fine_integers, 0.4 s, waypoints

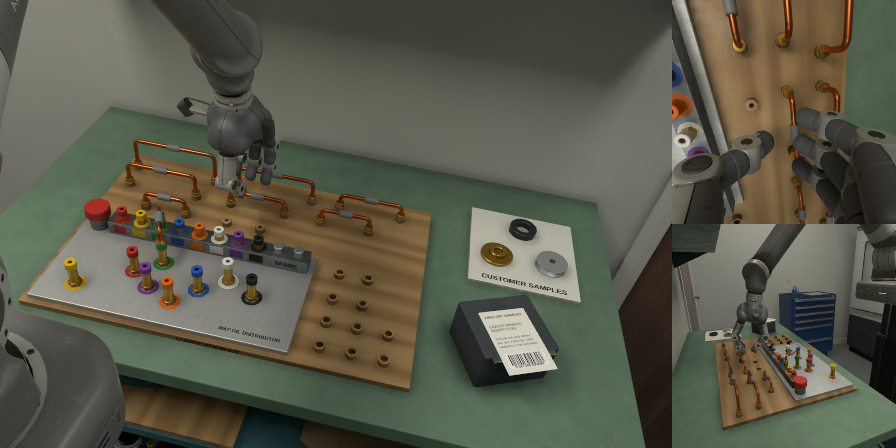R 688 1 104, 18 -3 -98, 98 -10 19, 20, tips 0 -23 176, 30 21 178, 0 21 178, -30 21 178. Base. Camera -120 -318 758, 75 13 -65, 26 -96 9
68824,104,10362,22194,20077,1813,2032,0,-2282,17575,3034,2064,17780,0,2080,17795,-3034,2082,17838,0,0,0

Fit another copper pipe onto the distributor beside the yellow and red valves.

71148,-1366,8447,20448,21661,2481,1930,0,-2272,17571,3034,2017,17777,0,2023,17789,-3034,2089,17834,88,2,0
